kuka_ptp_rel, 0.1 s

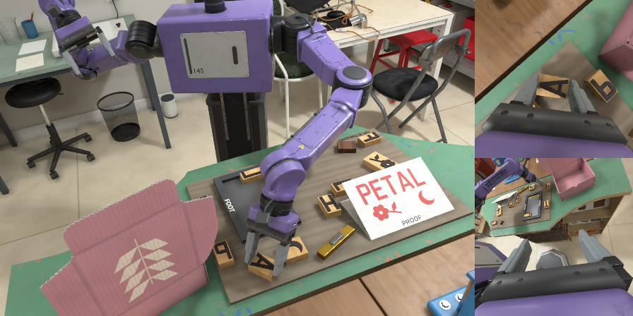R joints 152 119 84 142 -16 -115 -132, 294 -298 319, 50 55 -67, 58 -79 -22, 94. L joints 80 34 96 67 -83 -69 -152, 708 190 38, 43 -19 -88, -41 -91 0, 59. Torso joints 726. Base. Camera 1216 276 738, -77 -17 -62, -15 98 -10

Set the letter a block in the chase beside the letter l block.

L: PTP_REL {A1 0.31, A2 0.08, A3 0.06, A4 0.16, A5 0.26, A6 -0.40, A7 0.17}
L: GRIP(49.8)
